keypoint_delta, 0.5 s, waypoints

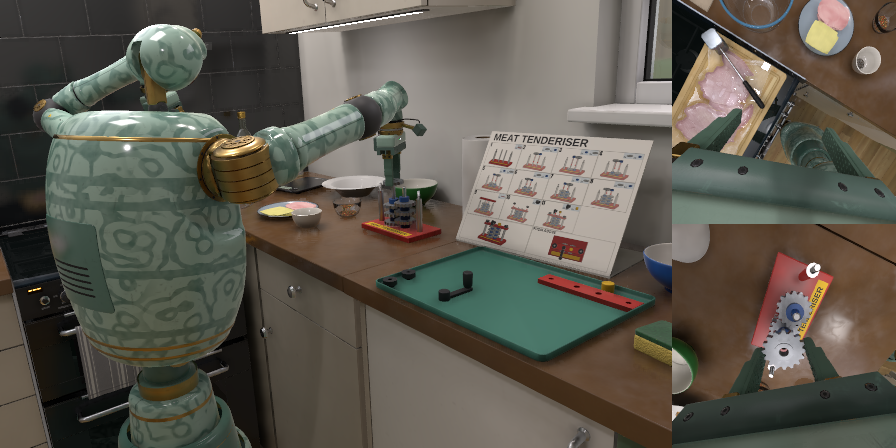R 132 305 1481, 0 100 0, -38 0 -93, 53. L -452 162 1550, 18 96 23, 78 0 -62, 110. Base. Camera 446, -2 27 96, 100 6 0

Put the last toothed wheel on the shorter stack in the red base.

R499537500499501495502501504 L500500500 B500500500
